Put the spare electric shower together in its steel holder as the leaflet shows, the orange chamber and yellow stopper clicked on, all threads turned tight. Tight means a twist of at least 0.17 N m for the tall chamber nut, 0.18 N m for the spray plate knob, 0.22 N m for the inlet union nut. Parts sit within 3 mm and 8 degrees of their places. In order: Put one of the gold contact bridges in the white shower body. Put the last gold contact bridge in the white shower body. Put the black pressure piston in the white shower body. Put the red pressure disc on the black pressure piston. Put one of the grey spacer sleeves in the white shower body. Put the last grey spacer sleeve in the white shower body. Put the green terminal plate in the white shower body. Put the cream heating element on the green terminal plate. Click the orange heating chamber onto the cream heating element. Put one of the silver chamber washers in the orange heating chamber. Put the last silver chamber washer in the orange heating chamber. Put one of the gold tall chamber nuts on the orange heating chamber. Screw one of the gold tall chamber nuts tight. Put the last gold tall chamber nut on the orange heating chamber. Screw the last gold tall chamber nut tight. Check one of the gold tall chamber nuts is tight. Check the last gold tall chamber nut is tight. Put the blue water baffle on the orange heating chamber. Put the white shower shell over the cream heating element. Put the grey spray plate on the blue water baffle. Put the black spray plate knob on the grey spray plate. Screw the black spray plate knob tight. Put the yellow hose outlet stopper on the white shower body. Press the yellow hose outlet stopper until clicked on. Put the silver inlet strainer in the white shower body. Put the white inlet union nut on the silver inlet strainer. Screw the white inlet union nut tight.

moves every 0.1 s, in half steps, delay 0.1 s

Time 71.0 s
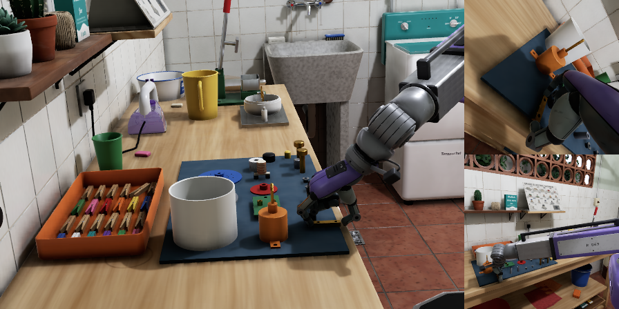C519 R542627506499598518400499500029t516513609i516581612m507533573r492530567l483532558e587572518

hold
Ri499506501
hold
R498502504t499497504i499509504m500501504r500500502l500500502
R498490504i499510504m500502508r500500505l500499506
R498482504i500510504m500502510r499501507l500500506
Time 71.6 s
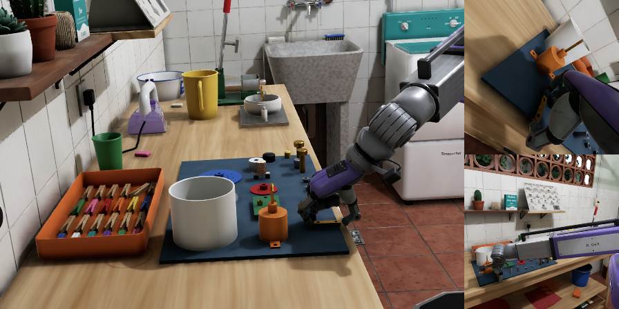C519 R542626506499598519400499500035t516511612i514588615m507534576r492530569l482531560e587571519

R500476502i500503501m500502508r499501507l500501508
R502478502i501495498m499502506l500501505
Rr500501503
Ri500495498m500501502r500500502l500501502
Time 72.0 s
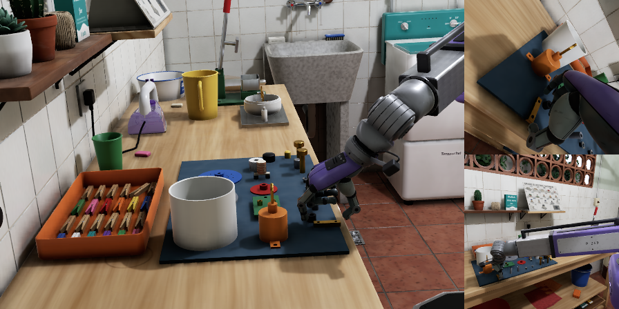C519 R542623506500598519400500500036t515510613i515587615m506536585r491531576l482532567e587568519

Rl500501502
Rm500500501r500500501
R500498502
R500494502l500500501
R500490502
Rl500500501
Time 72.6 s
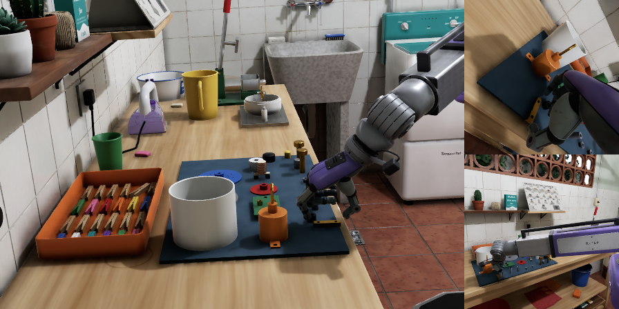C519 R542623506500598519400500500035t515510613i515585614m506536587r491531578l482533569e587568519

Rl500500501
hold
Rl500500501
hold
Rt500499501i500501501
Rt500496504i500505504
Rt502489507i500512505
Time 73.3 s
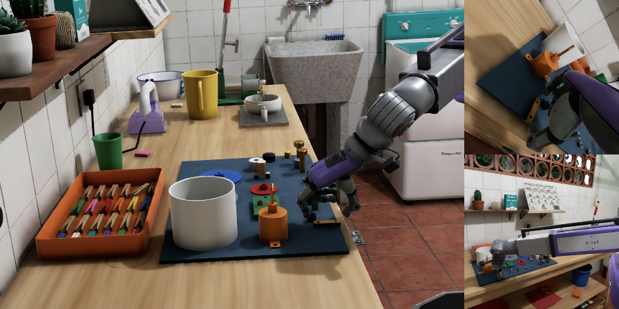C519 R542622506500598519400500500038t515509614i515587615m506536587r491531578l482532570e587567519

Rt500485507i501512504
Rt499486505i501510502
Rt501491502i501507500
Rt501495500
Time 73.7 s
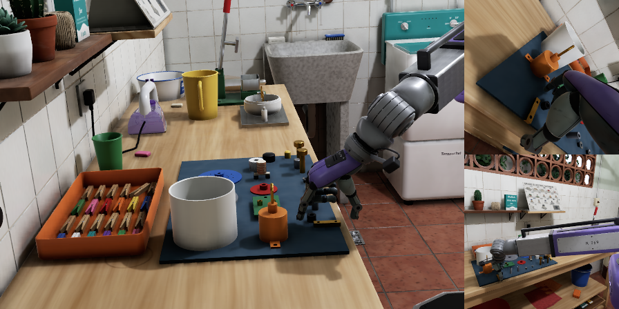C519 R542622506500598519400500500062t516492622i516601619m506536587r491531578l482532570e587567519

Rt499498500
hold
R500490504498500500500t499505500i500497501
R500478504496500500500t500509500i500494502
R500470504488500501500t500511500i499491502
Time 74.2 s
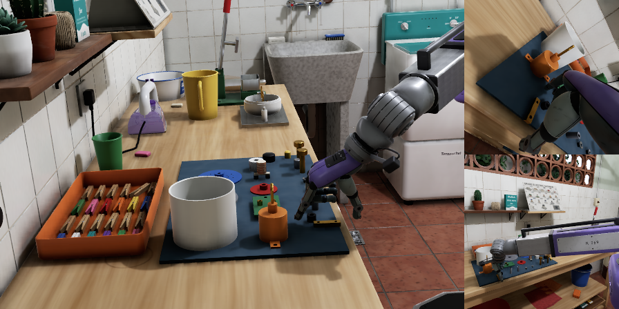C519 R542621506500598518400500500061t515493622i516602619m506536587r491531578l482532570e587566519

R500470504480500502500t500511500i499490502
R499476506472500501500t500511500i500491502
R497484506468498501500t500504500i500495501
R497492506468498501500t500502500i500495501
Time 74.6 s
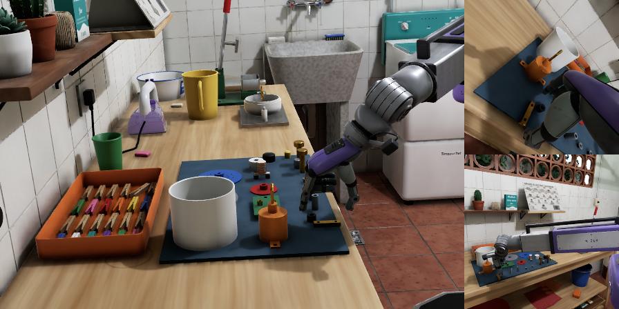C519 R542616506499600504400499500041t515507622i515590622m506536587r491531578l482532570e588562527

R497498508470498501500i500498500
R499506506476500501500t500501500i500497500
R499514506484500500500t500502500
R500514502490500501500i500498501
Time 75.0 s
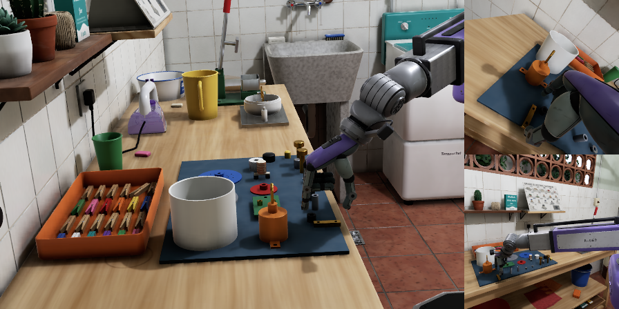C519 R541617506498599486400498500038t515508622i515586622m506536587r491531578l482532570e589564534

R502508502i500497501
Ri500499500
Ri500501500
R500498502
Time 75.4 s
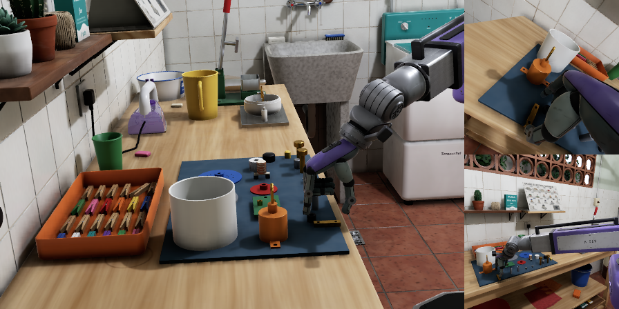C519 R542618506498598483400498500036t515509622i515585623m506536587r491531578l482532570e589565535

R500500502
R500504502
R502508502500502500500
R502512500500504500500
R502512500
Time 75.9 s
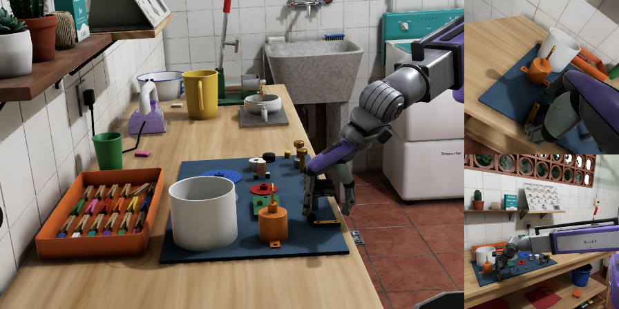C519 R542620506498598483400498500037t515509622i515585623m506536587r491531578l482532570e589567535

R502512500
R502512502
R500514502
R500514502
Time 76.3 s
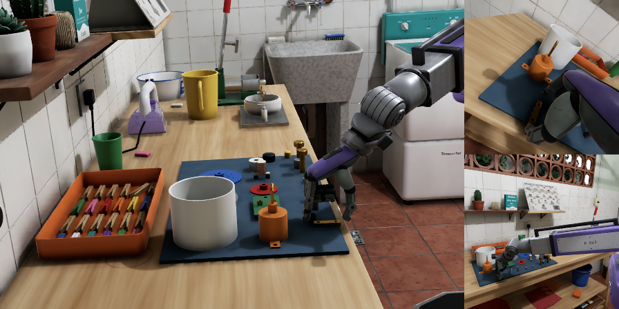C519 R542623506498598483400498501037t515509622i515585623m506536587r491531578l482532570e589569534

R500512502
R502510502
hold
hold
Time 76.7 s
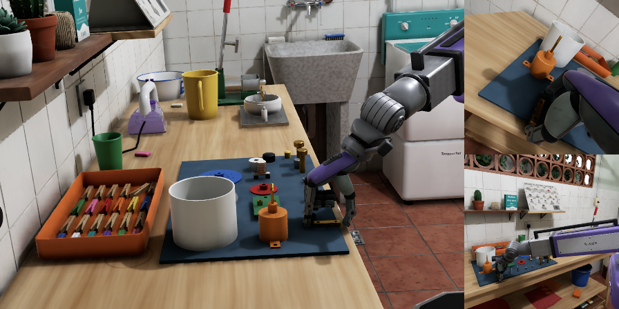C519 R542625506498598483400498501037t515509622i515586623m506536587r491531578l482532570e589571534

hold
Rt500503500i500496500
Rt500505500i500494500
Ri500496500
R500500502i500494500
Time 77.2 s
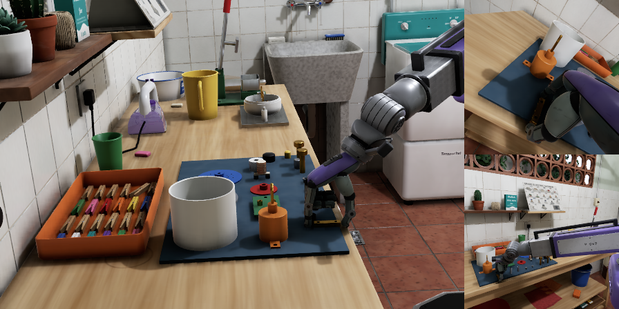C519 R542625506498598483400498501031t515513622i516582623m506536587r491531578l482532570e589571534

Ri499492500
hold
Rt500502500
Rt500499500i500498500
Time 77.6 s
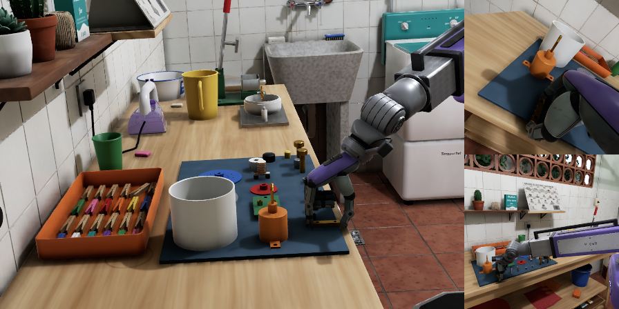C519 R542625506497598483400498501029t515514622i515579623m506536587r491531578l482532570e589571534

Rt500504499i501494500m500500499r500500498l501500500
Rt500509499i501489500m500498496r500499496l501499497
Rt500512498i501486499l501499496
Rm500498496r500499496l502499496
Rt501510498m500498496r500499496l502500496
Rm501499496r500499496l501500496
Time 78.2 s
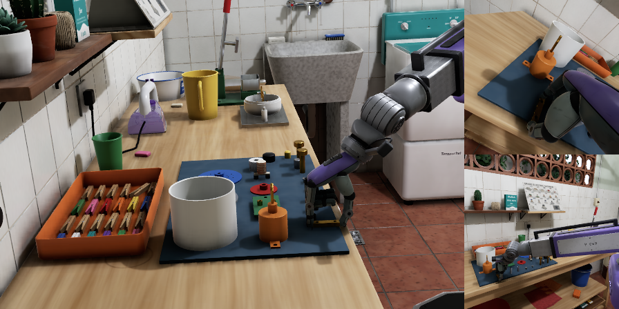C519 R542625506497598483400497501025t515516622i515578623m506534582r491530574l483531565e589571534

Rm501499496r500499496l501499496
Rm500499496r500499496l500499496
Rm500499496r500499496l500500496
R502498502m500499496r500499496
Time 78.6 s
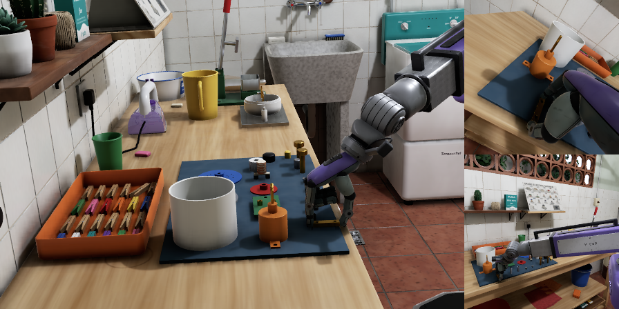C519 R542625506497598483400497501024t515516622i515578623m507532577r492529570l483530560e589571534

R502482502m500499496r500500496l500501498
R500458500i501487499m500500496r500500496
R500426500
R500404502m500501498r500500497
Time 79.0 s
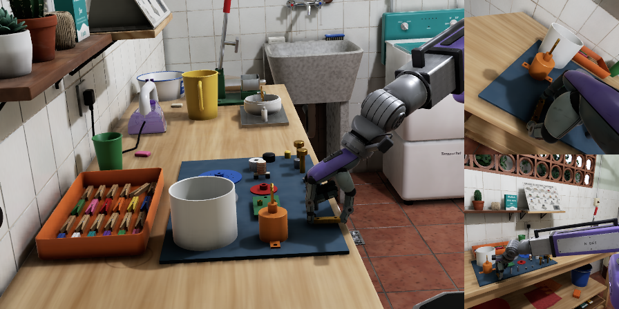C519 R542622506498598483400498501024t515516622i515578623m507532572r492529566l483531557e589568534

R500388504
R500380504
R499380508
R496382516
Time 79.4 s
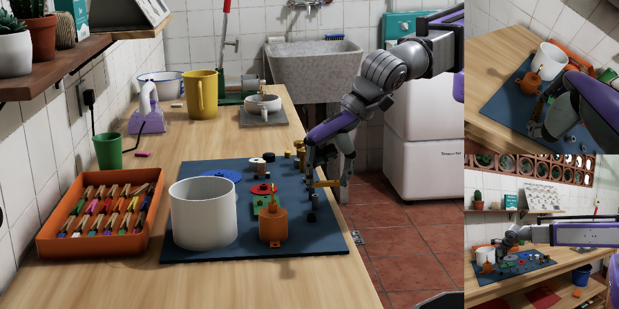C519 R542598506498598483400498501024t515516622i515578623m507533570r492529565l483531556e590546535

R492386535
R488392553
R482410574
R478428590
